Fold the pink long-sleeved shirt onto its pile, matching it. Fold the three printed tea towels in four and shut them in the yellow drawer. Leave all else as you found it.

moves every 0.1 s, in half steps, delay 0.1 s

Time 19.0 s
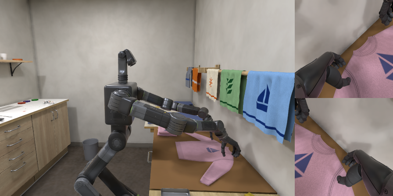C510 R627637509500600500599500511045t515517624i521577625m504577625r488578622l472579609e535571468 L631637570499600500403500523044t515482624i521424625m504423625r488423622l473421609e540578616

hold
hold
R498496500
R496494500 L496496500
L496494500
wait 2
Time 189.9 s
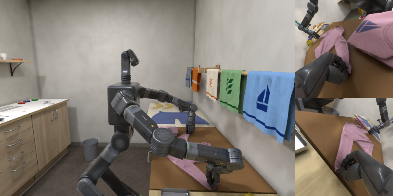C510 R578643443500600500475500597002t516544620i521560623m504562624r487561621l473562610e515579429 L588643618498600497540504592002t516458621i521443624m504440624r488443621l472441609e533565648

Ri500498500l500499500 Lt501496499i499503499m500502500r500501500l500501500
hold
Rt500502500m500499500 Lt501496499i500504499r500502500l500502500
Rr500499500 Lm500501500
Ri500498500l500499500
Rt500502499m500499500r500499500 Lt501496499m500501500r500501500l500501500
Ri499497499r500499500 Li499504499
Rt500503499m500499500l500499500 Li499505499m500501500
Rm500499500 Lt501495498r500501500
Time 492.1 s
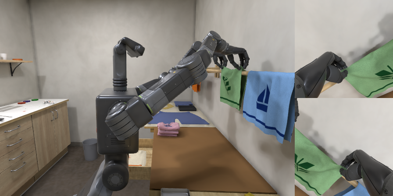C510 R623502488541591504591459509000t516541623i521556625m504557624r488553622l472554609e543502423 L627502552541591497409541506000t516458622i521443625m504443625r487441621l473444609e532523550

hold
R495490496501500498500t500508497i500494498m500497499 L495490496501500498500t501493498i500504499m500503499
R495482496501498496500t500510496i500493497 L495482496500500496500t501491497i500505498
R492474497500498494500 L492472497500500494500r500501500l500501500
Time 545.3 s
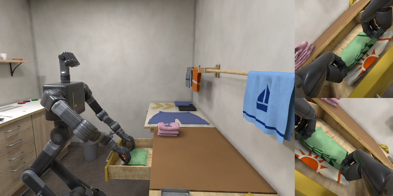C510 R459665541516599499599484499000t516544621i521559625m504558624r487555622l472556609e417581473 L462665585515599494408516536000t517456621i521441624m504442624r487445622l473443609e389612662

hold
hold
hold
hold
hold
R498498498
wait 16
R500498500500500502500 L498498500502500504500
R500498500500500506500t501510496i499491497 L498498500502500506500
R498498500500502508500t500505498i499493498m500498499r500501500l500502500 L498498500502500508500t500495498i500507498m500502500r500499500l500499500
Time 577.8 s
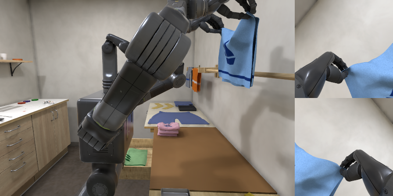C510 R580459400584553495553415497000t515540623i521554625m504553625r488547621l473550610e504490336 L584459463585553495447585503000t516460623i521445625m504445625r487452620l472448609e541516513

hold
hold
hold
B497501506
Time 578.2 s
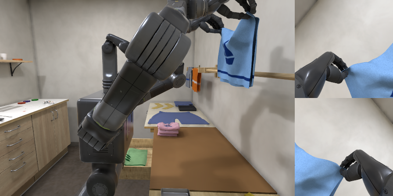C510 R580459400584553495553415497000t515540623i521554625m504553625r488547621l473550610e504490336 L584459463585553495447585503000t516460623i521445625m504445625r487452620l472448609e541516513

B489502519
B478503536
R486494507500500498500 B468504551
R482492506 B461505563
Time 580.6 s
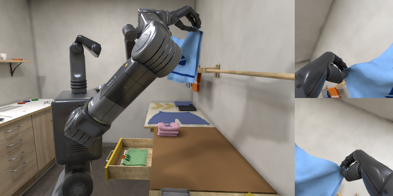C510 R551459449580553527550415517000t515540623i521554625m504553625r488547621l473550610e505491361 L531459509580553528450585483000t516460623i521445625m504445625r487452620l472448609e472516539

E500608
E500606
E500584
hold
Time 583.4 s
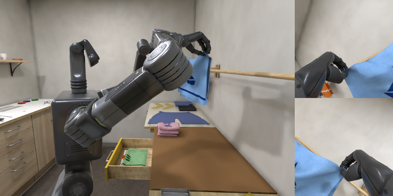C510 R565488453571567521564425519000t515540623i521554625m504553625r488547621l473550610e514500362 L551488516572567518435575484000t516460623i521445625m504445625r487452620l472448609e474538544

R534582512498504512500e521528512 L553582518496506511500
R534580512496504511500e521528512 L553578518498506512500
R534582512495502513500e521528513 L552582520498508512500
R533580514495502513500 L550580519498508512500
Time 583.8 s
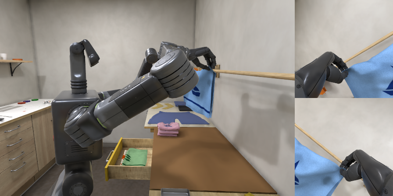C510 R571502455567572519569430519000t515540623i521554625m504553625r488547621l473550610e517504364 L560502519568572514429569485000t516460623i521446625m504445625r487452620l472448609e474545545

R532580513498502512500 L550582519498506512500
R532582513496502511500 L551582517498506512500
R532584513498504512500 L553584518498506512500
R532582513498504512500e519530524 L551582517498506512500
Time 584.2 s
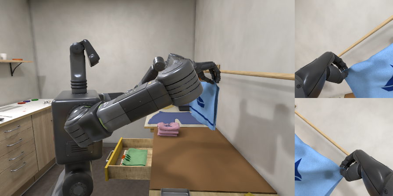C510 R578519457561578516575437520000t515540623i521554625m504553625r488547621l473550610e521511366 L570519523562578511423563488000t516460623i521446625m504445625r487452620l472448609e474552545

R532584513498504512500e516528520 L551582517498506512500
R531582515497502509500e516530520 L549582517499508510500
R529582514497502509500e518534523 L549584517499508510500
R529582514498502512500e518536523 L549582519501506511500
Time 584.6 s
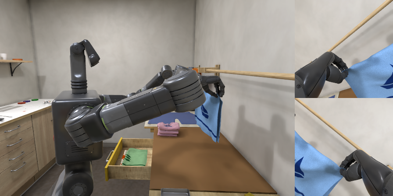C510 R584535460555582513580443519000t515540623i521554625m504553625r488547621l473550610e525516370 L580535526556583507418556491000t516460623i521446625m504445625r487452620l472448609e475557543

R529584514498502512500e517538525 L549584519500506513500
R529584514498502512500e516536529 L549582517499506510500
R527578513497502509500 L545580516499506510500
R523572512497502509500 L542572514499506510500
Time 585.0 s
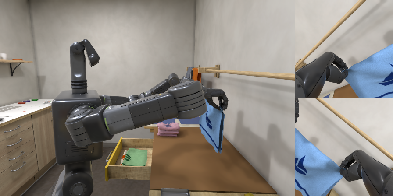C510 R591554463548587511585451519000t515540623i521554625m504553625r488547621l473550610e528525376 L591554530549587503413549494000t516460623i521446625m504445625r487452620l472448609e478561538

R519562513499502508500 L534562512499504508500
R516552510499502508500 L530552510500504506500
R512542508500502506500 L523542508501502504500
R509532505499502504500 L517532506501502504500
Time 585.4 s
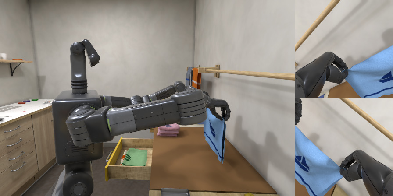C510 R595565465543590509588456518000t515540623i521554625m504553625r488547621l473550610e530529379 L597565532544590502410544497000t516461623i521446625m504445625r487452620l472448609e481560534

R505518504 L509518505
hold
hold
hold
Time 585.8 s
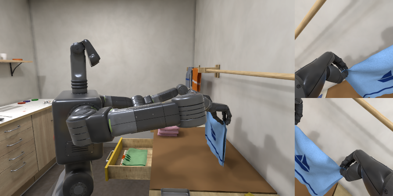C510 R596570466542591508589458518000t515540623i521554625m504553625r488547621l473550610e530532381 L600570533542591501409542498000t516461623i521446625m504445625r487452620l472448609e483559531

hold
hold
hold
hold
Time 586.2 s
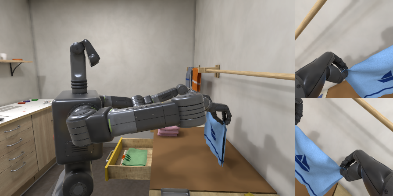C510 R596569466542590508589457518000t515540623i521554625m504553625r488547621l473550610e530532381 L600570533542591501409542498000t516461623i521446625m504445625r487452620l472448609e483559531

hold
R496498499
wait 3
R496508499 L494508498
R492520499e501506503 L490518499
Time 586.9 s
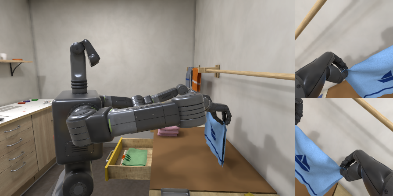C510 R596570466542590508589457518000t515540623i521554625m504553625r488547621l473550610e530532381 L600570533542591501409542498000t516461623i521446625m504445625r487452620l472448609e483559531

R487532500e502512501 L485532501
R483534501e502512501 L482536502
R475542500 L474544502
R466544501 L468544502
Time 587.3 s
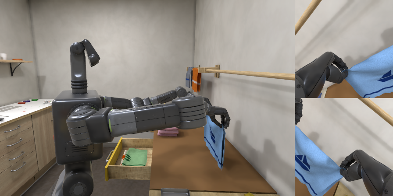C510 R594575466542590508589457518000t515540623i521554625m504553625r488547621l473550610e531534381 L598575534542591502409542498000t516461623i521446625m504445625r487452620l472448609e481564533

R453544501500498500500 L455544502e457544534
R444544502501498498500 L444544502499502497500
R437544504501496498500 L435544503
R433548505501498498500 L433546505499500497500
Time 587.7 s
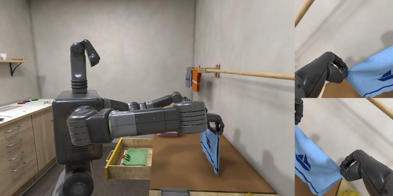C510 R587583467542590509588457518000t515540623i521554625m504553625r488547621l473550610e531537380 L591584534543590502410543498000t516460623i521446625m504445625r487452620l472448609e473573539

R435546503501498498500e502520507 L435544503
R436546501501498498500 L436546501501500498500
R438546502 L438548502
R438546502501498498500 L438548502
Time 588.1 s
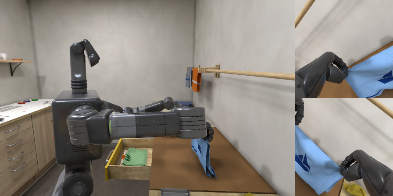C510 R575593468544589510587455520000t515540623i521554625m504553625r488547621l473550610e531542380 L579593535545590501411545497000t516460623i521446625m504445625r487452620l472448609e461583546

R438548502 L438548502498500499500
R438550502e501530517 L438546502
R440548503500498500500e500526519 L440546503
R440546503e499528521 L440548503
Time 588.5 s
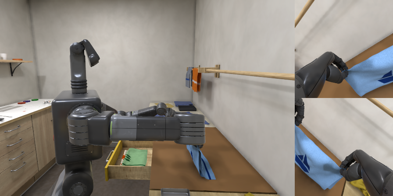C510 R563602468544589511587455520000t515540623i521554625m504553625r488547621l473550610e532548382 L567602536545589501411545497000t516460623i521446625m504445625r487452620l472448609e449590550

R440550503e498534525 L440550503
R440548503 L440548503
R441550501498498499500 L442546501
R440548503 L441550501
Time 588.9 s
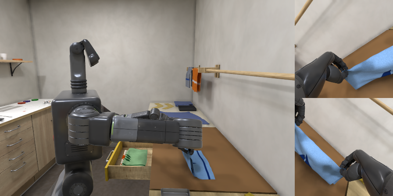C510 R552612469544589511587454521000t515540623i521554625m504553625r488547621l473550610e531554387 L556612537545589501411545497000t516460623i521446625m504445625r487452620l472448609e437594552

R442548501499498502500 L442548501
R442548503e492538529 L442548501501502503500
R442550501499498504500e490536528 L442550501501500504500
R440550503499498504500e488540530 L442550503501500504500
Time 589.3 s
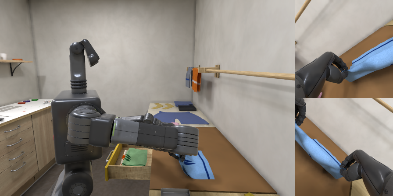C510 R541621470543589511587455522000t515540623i521554625m504553625r488547621l473550610e530562392 L545621537545589501411545498000t516460623i521446625m504445625r487452620l472448609e425597553

R442550501498498506500e487540525 L442548501500500506500
R443550500498498506500e485540525 L442548501
R447544501500498506500e486536523 L446544498500500506500
R451538502 L449540502500500506500
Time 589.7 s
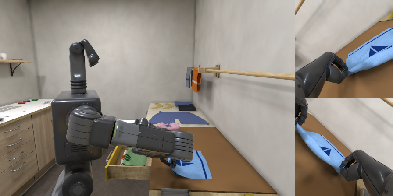C510 R530631471541591511588458524000t515540623i521554625m504553625r488547621l473550610e527569397 L534631538542591501409542498000t516460623i521446625m504445625r487452620l472448609e415598554

R455534502498498506500 L458532500
R462528500 L461526502501500504500
R470520500499498504500 L468522500501500504500
R475516500501498504500 L477516500501500504500
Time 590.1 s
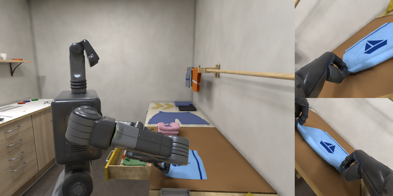C510 R521638471538592510589461525000t515540623i521554625m504553625r488547621l473550610e525576400 L525638538539592501408539498000t516460623i521446625m504445625r487452620l472448609e408597554

R485510499 L486510497
L494502498
hold
hold
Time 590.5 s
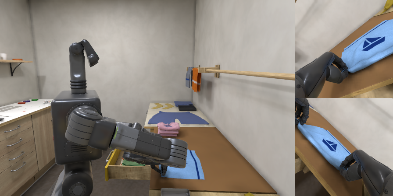C510 R518641471536593511589463526000t515540623i521554625m504553625r488547621l473550610e523578401 L522641538537593501407537498000t516460623i521446625m504445625r487452620l472448609e405597554

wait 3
R503498497 L503498497
L504498495
hold
hold
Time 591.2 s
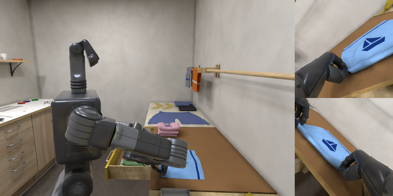C510 R518641471536593511589463526000t515540623i521554625m504553625r488547621l473550610e524578401 L522641538537593501407537498000t516460623i521446625m504445625r487452620l472448609e405597554

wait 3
Lt500492498i499506498m500502499r500498501l500499500
Lt499499500i499499499m500498500r500492501l499494500
L498498499t499505501i500495500m500496500r500491501l500492500
Lt499506501i500495500m500496500r500491500
Lt499506501m500497500r500495500l500495500
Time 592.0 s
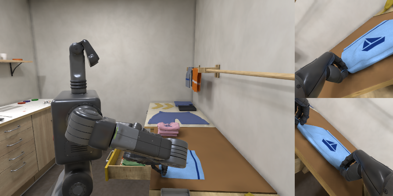C510 R518641471536593511589463526000t515540623i521554625m504553625r488547621l473550610e524578401 L522641538537593501407537498002t516461623i521444625m504443625r487445621l472443609e406597554

L499496497t500504500i500497500m500497500r500496500l500495500
Lt500503500i500497500m500497500r500496500l500495500
Lr500497500
L499498497l500499500
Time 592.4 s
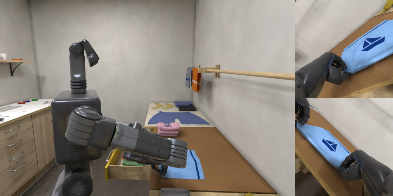C510 R518641471536593511589463526000t515540623i521554625m504553625r488547621l473550610e524578401 L522641538537593501407537498013t515467624i521439625m504439625r487439621l472437609e405597554

Lt500503500i500497500m500497500r500497500l500497500
L496498499l500498500
L496496499t500503500m500497500r500497500l500497500
L496488499501498504500t500503500i500498500m500497500r500498500l500497500
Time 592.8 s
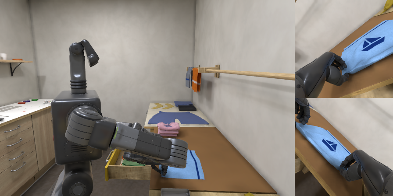C510 R518641471536593511589463526000t515540623i521554625m504553625r488547621l473550610e524578401 L521641538537593501407537498020t515470624i521436625m504436625r487435621l472433609e405597554

L499478497499496510500t500503500i500497500m500497500r500497500l500497500
L499466497499496515500t500503500i500496500m500497500r500497500l500497500
L496460499499496515500t500503500r500497500
L496462499499494515500t500504500i500497500m500497500r500497500l500497500
